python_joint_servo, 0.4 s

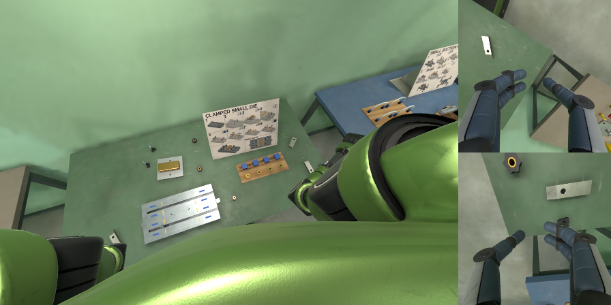R joints 63 11 85 -38 -110 -72, 217 -626 102, 0 -1 -100, 100 1 0, 30, tips 0 -24 146, 12 23 146, -12 23 146. L joints 82 17 104 -22 -87 -151, 113 735 274, -1 0 -100, -46 89 1, 27, tips 0 22 146, 12 -21 147, -12 -21 147. Torso joints 814. Base. Camera 94 -19 938, 42 -11 -90, -25 -97 0
right.servo_j([1.099, 0.185, 1.476, -0.659, -1.926, -1.256])
right.gripper.move(0.030)
right.move_thumb(0.000, -0.024, 0.146)
right.move_index(0.012, 0.023, 0.146)
right.move_middle(-0.012, 0.023, 0.146)
left.servo_j([1.430, 0.298, 1.822, -0.388, -1.524, -2.632])
left.gripper.move(0.027)
left.move_thumb(0.000, 0.022, 0.146)
left.move_index(0.012, -0.021, 0.147)
left.move_middle(-0.012, -0.021, 0.147)
torso.move(0.814)
base.move(0.000, 0.000, 0.000)

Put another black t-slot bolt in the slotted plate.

right.servo_j([1.099, 0.171, 1.502, -0.662, -1.933, -1.263])
left.servo_j([1.438, 0.307, 1.803, -0.382, -1.515, -2.634])
left.gripper.move(0.026)
left.move_thumb(0.000, 0.023, 0.146)
left.move_index(0.012, -0.022, 0.147)
left.move_middle(-0.012, -0.021, 0.146)
base.move(0.040, -0.061, 0.001)
